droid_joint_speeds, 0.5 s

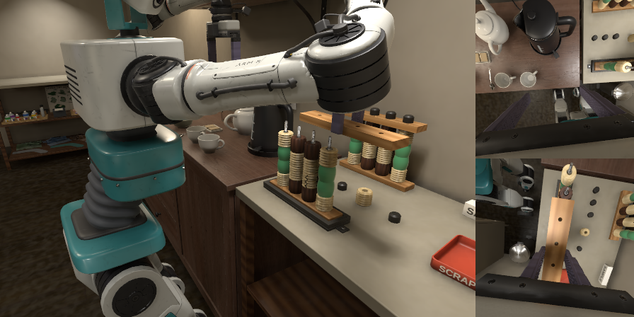R joints 113 70 -87 106 106 -111 -46, 394 -362 257, 0 1 -100, 100 -8 0, 47. L joints 127 35 -96 99 123 -100 66, 400 140 314, 0 0 -100, 0 -100 0, 128. Torso joints 347. Base. Camera -153 -771 443, 51 78 -37, 83 -56 -2

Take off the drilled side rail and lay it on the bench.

[-0.07, 0.38, 0.07, -0.28, -0.27, -0.12, -0.71, 0.71, 0.00, 0.00, 0.00, 0.00, 0.00, 0.00, 0.00, 0.00, 0.000, 0.000, 0.000, 0.000]
